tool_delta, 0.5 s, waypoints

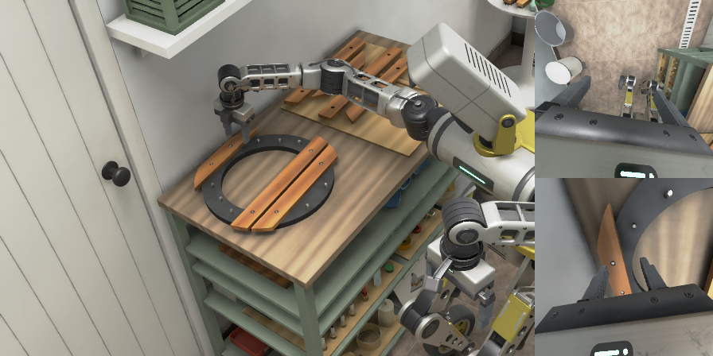R -270 1268 1569, -7 100 5, 80 9 -59, 55. L 195 1046 756, 0 100 0, -57 0 82, 110. Base. Camera 1349, -10 68 73, 99 14 0

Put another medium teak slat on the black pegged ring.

R502510499500499500500 L500499500
